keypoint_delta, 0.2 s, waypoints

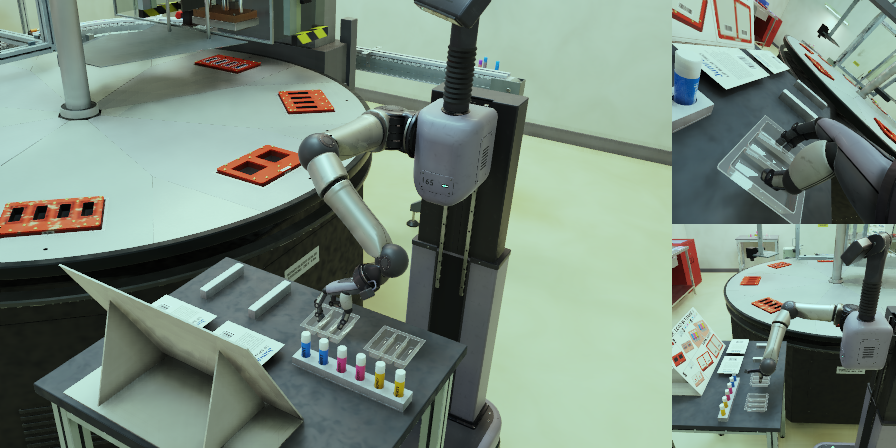R 13 888 1227, -18 97 -17, -86 -7 51, 33, tips 13 17 104, 20 62 105, 5 62 105, -9 34 50. Base. Camera 1791, 1 47 88, 100 -3 0

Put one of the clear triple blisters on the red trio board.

R500475500487499508512501493t501511499i499496499m500496499r500501499 B500500500
